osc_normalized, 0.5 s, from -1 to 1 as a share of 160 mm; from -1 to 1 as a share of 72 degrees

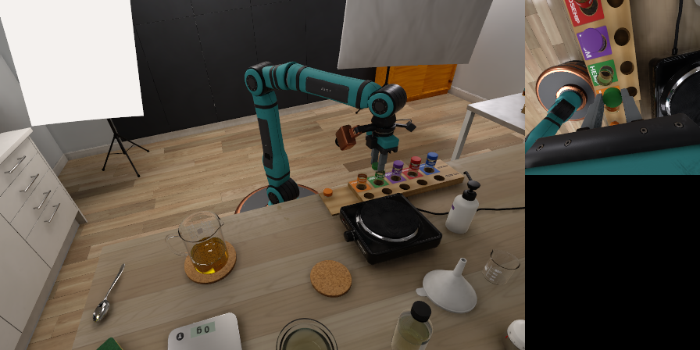R 499 215 1024, 0 -1 -100, 100 -6 0, 31. Base. Camera 1166 -327 1603, -79 17 -59, 28 95 -12

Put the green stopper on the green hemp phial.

[-0.027, 0.079, -0.028, 0.000, 0.000, 0.000, 1.00, 0.000, 0.000, 0.000]
